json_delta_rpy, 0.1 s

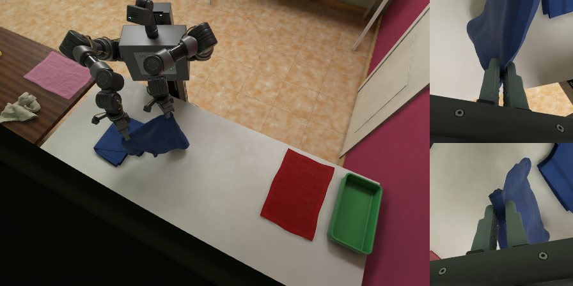R 625 -85 307, 25 6 -97, -80 -55 -24, 12. L 506 94 307, 0 0 -100, -83 -56 -1, 7. Base. Camera 1158 307 1272, -45 2 -89, 2 100 1

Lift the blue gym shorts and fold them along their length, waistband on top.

{"right": {"position": {"x": 4.6, "y": -1.9, "z": -0.7}, "rotation": {"roll": 0.2, "pitch": -0.9, "yaw": 3.7}, "grip": 0.06}, "left": {"position": {"x": -5.0, "y": -10.4, "z": -1.3}, "rotation": {"roll": -0.1, "pitch": 0.1, "yaw": 4.1}, "grip": 0.05}}
